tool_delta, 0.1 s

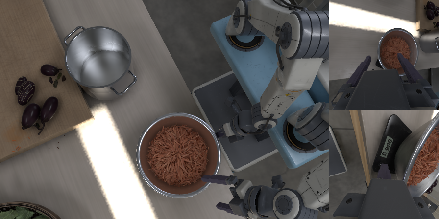R 178 1002 139, -49 86 -16, -82 -52 -26, 0. L 151 815 -32, -50 86 9, -48 -36 80, 80. Camera 1044, 2 97 24, 100 -2 0

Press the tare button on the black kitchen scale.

R501499509500500500501 L500500500500500500499
